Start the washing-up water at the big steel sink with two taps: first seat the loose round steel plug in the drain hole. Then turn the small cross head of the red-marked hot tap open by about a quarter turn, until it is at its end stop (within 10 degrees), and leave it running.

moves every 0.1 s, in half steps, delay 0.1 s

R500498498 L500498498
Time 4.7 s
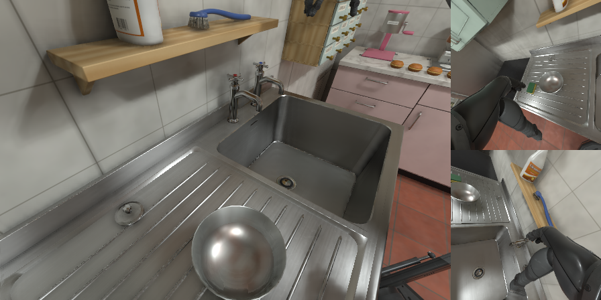C540 R569517409500600500401500485096t515488623i521606624m504606625r487607622l472604602e661504418 L564514283500600500599500515096t515512623i521394624m504394625r487393622l472396602e617493217

R500502498e494514506 L500504498e490514503
R498516496e485538513 L498518496e474540503
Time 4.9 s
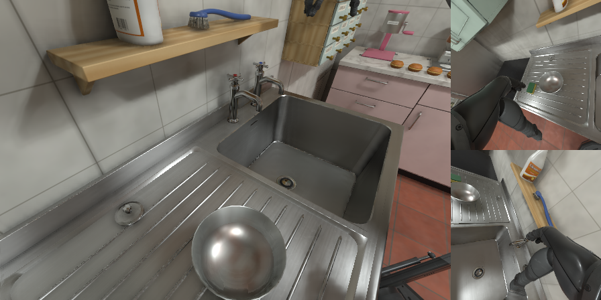C540 R569517410500600500401500485096t515488623i521606624m504606625r487607622l472604602e661504418 L564514283500600500599500515096t515512623i521394624m504394625r487393622l472396602e617493217

R498532496e477564515 L496536496e462568504
R496546496500500498500e475580515 L494548496500500498500e458582506
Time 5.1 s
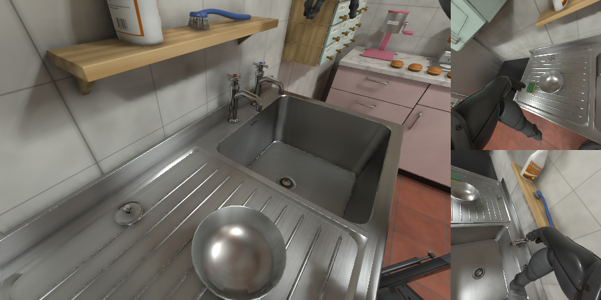C540 R569519409500600500401500485096t515488623i521606624m504606625r487607622l472604602e659507419 L564517283500600500599500515096t515512623i521394624m504394625r487393622l472396602e615496217

R496556498e475586515 L496558498e456588506
R498554498e479580513 L498556498e462580506
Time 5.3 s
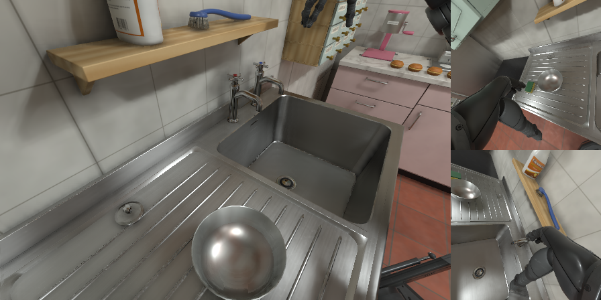C540 R568525409501600500401501485096t515488623i521606624m504606625r487607622l472604602e657515421 L564522283501600500599499515096t515512623i521394624m504394625r487393622l472396602e611504217

R500550496e480574509 L500552498e466574506
R502542496e482566505 L502542496e470566508
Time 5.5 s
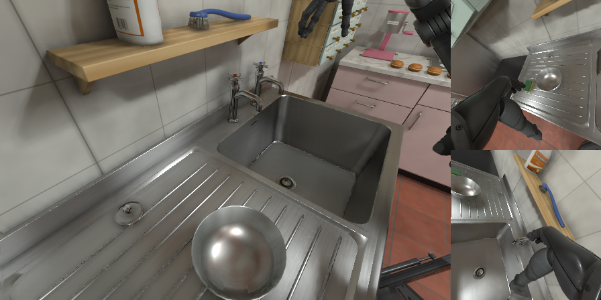C540 R568531409501600500401501485096t515488623i521606624m504606625r487607622l472604602e655524422 L563529283501600500599499515096t515512623i521394624m504394625r487393622l472396602e607513217

R502540496e482564505 L502542498e472564509
R502538498e482562503 L502540498e476556507
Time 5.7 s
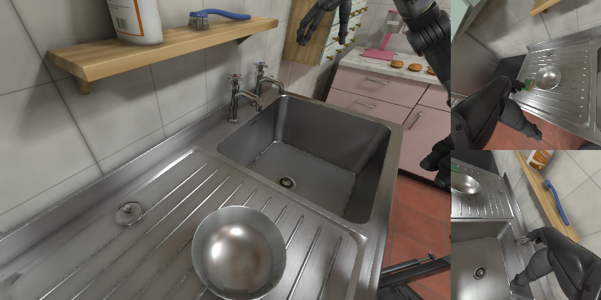C540 R568535409501600500401500485096t515488623i521606624m504606625r487607622l472604602e653531423 L563533283501600500599499515096t515512623i521394624m504394625r487393622l472396602e604520218

R502540498e480566503 L502542498e482548503
R502538500e480566503 L504536498e490538501
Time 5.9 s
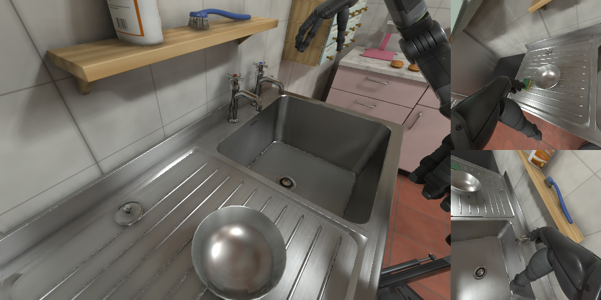C540 R568539409501600500401501485096t515488623i521606624m504606625r487607622l472604602e651537424 L563538283501600500599499515096t515512623i521394624m504394625r487393622l472396602e601526218

R506528498e482556499 L508526500e494528502
R508510498500500502500e490536499 L508510500500500502500
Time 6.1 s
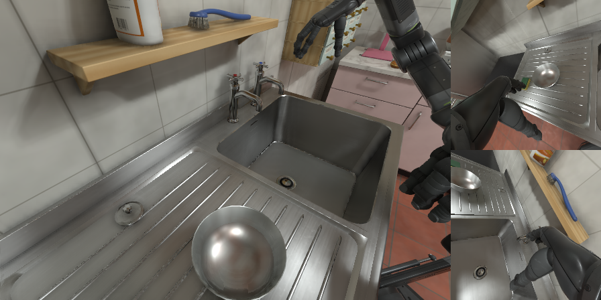C540 R568543409501600500401501485096t515488623i521606624m504606625r487607622l472604602e649544424 L563541283501600500599499515096t515512623i521394624m504394625r487393622l472396602e600530218

R508498498e496514500
Re498502502 L506494498
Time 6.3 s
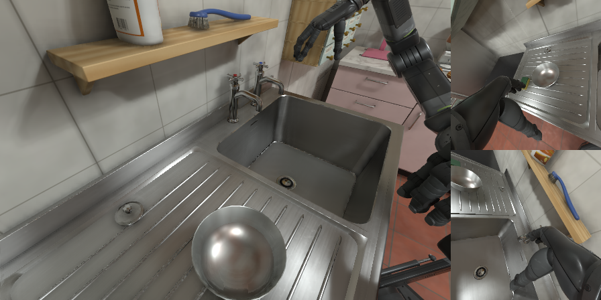C540 R568544409500600500401500485096t515488623i521606624m504606625r487607622l472604602e648548424 L564542283500600500599500515096t515512623i521394624m504394625r487393622l472396602e600532218

hold
hold
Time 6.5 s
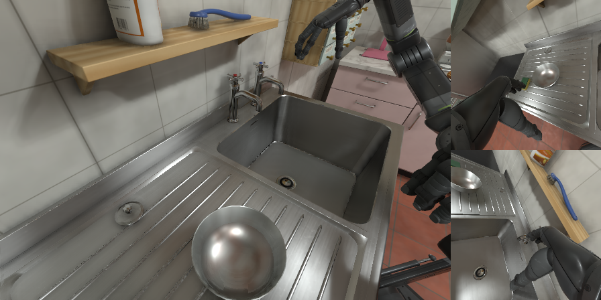C540 R569544409500600500401499485096t515488623i521606624m504606625r487607622l472604602e648548424 L565541283500600500599500515096t515512623i521394624m504394625r487393622l472396602e600532218

hold
hold
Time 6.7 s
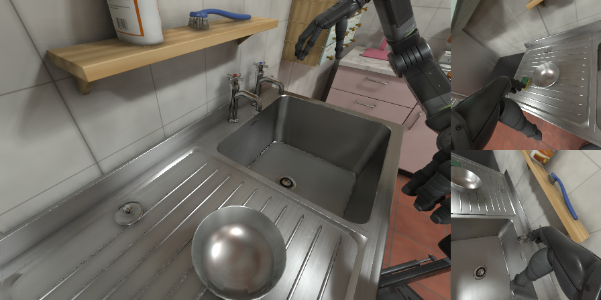C540 R569544409500600500401500485096t515488623i521606624m504606625r487607622l472604602e648548424 L564542283500600500599500515096t515512623i521394624m504394625r487393622l472396602e600532218

Re510492497
Re518482493 L502500498
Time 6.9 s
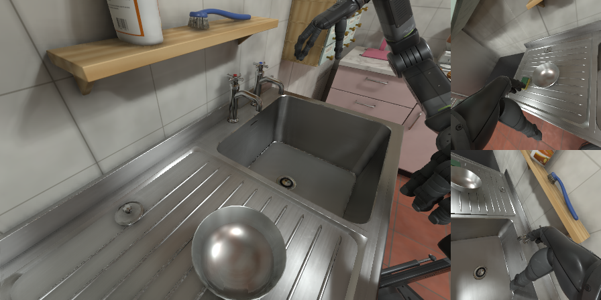C540 R569544409500600500401500485096t515488623i521606624m504606625r487607622l472604602e648548424 L564542283500600500599500515096t515512623i521394624m504394625r487393622l472396602e600532218

Re522480493
R495510488496496504500
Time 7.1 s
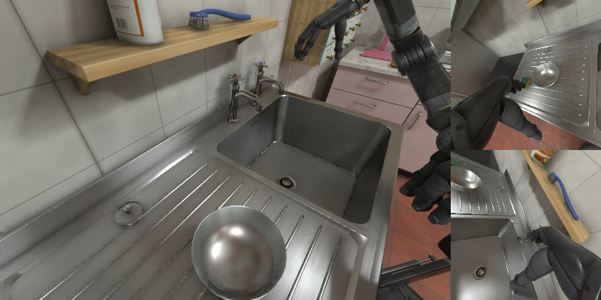C540 R569544409500600500401500485096t515488623i521606624m504606625r487607622l472604602e650546423 L564542283500600500599500515096t515512623i521394624m504394625r487393622l472396602e600532218

R485524475490492509500
R468544456485486513500
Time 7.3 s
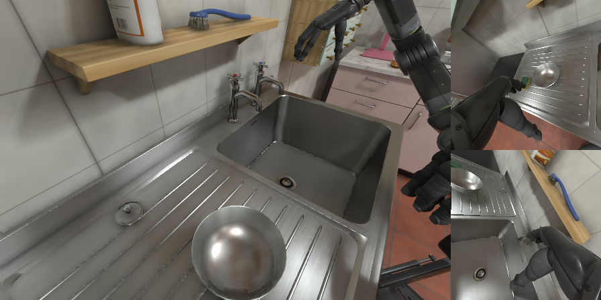C540 R568545408498600498401498484096t515488623i521606624m504606625r487607622l472604602e651546423 L564542283500600500599500515096t515512623i521394624m504394625r487393622l472396602e600532218

R453556442481482517500e461586522
R444560431479478517500e449592517
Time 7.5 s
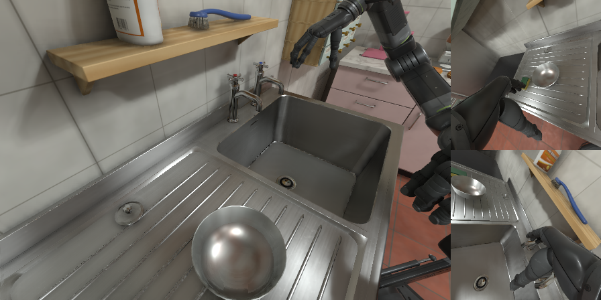C540 R564550403493599492403492479096t515488623i521606624m504606625r487607622l472604602e649552425 L564542283500600500599500515096t515512623i521394624m504394625r487393622l472396602e600532218

R438558427479480517500e448578509
R434556423481482515500e452562503
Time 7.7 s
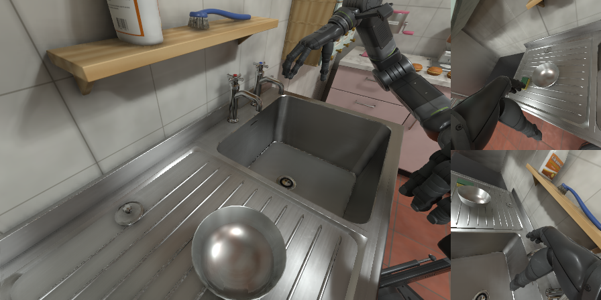C540 R558557396488598484405484472096t515488623i521606624m504606625r487607622l472604602e644561427 L564542283500600500599500515096t515512623i521394624m504394625r487393622l472396602e600532218

R432552425485484515500e454552498
R428552426487486513500e431566492
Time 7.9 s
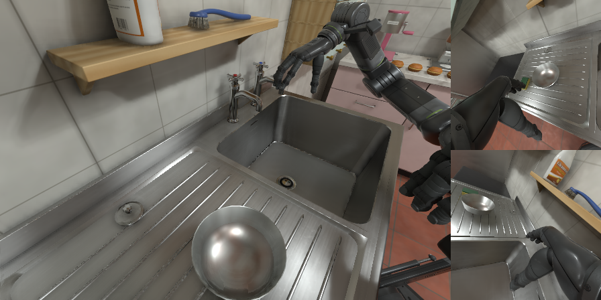C540 R550563388485596477408478468096t515488623i521606624m504606625r487607622l472604602e639568428 L564542283500600500599500515096t515512623i521394624m504394625r487393622l472396602e600532218

R424548428489488513500e413580479
R420542428491492513500e410582469
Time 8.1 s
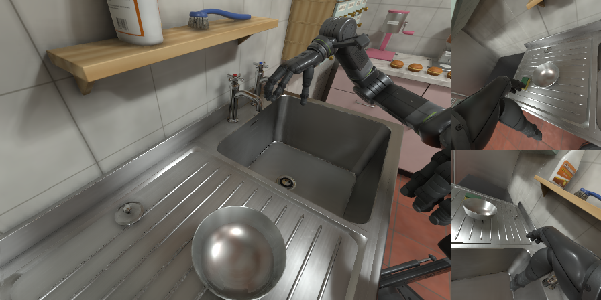C540 R543568381482594472411472464096t515488623i521606624m504606625r487607622l472604602e633574427 L564542283500600500599500515096t515512623i521394624m504394625r487393622l472396602e600532218

R420542430493494512500
R420540430495496510500
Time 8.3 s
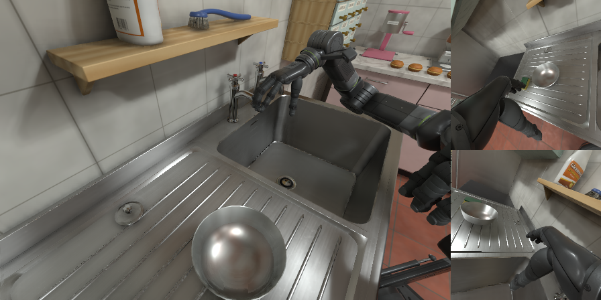C540 R534573374479592468413467463096t515488623i521606624m504606625r487607622l472604602e623583424 L564542283500600500599500515096t515512623i521394624m504394625r487393622l472396602e600532218

R420538430495496510500
R416534430497498510500
